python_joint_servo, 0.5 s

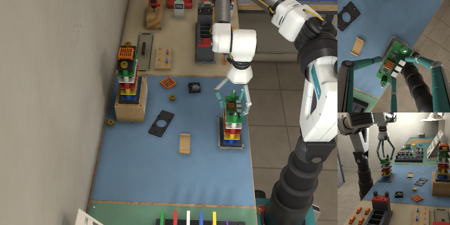R joints 104 52 -97 141 -82 86 88, 265 -134 163, 0 0 -100, -100 1 0, 71, tips 0 -43 200, 36 21 200, -36 21 199. Torso joints 383. Base. Camera 435 868 1283, 5 -65 -76, -100 -4 -2
arm.servo_j([1.821, 0.908, -1.690, 2.452, -1.436, 1.504, 1.540])
arm.gripper.move(0.071)
arm.move_thumb(0.000, -0.043, 0.200)
arm.move_index(0.036, 0.021, 0.200)
arm.move_middle(-0.036, 0.021, 0.199)
torso.move(0.383)
base.move(0.000, 0.000, 0.000)

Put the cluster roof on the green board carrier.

arm.servo_j([1.930, 0.926, -1.625, 2.390, -1.276, 1.572, 1.527])
arm.gripper.move(0.080)
arm.move_thumb(0.000, -0.046, 0.200)
arm.move_index(0.040, 0.023, 0.200)
arm.move_middle(-0.040, 0.024, 0.200)
